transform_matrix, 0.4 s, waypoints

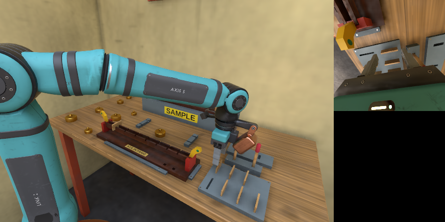R 585 -121 72, 0 1 -100, 91 41 0, 66. Base. Camera 147 -459 479, 48 78 -41, 85 -52 1
matrix: -0.414 0.910 -0.002 0.585 0.910 0.414 0.009 -0.121 0.009 0.002 -1.000 0.072; gripper: 0.066
base: 0.000 0.000 0.000

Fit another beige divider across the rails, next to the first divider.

matrix: -0.407 0.914 0.001 0.585 0.914 0.407 0.001 -0.125 0.000 0.002 -1.000 0.033
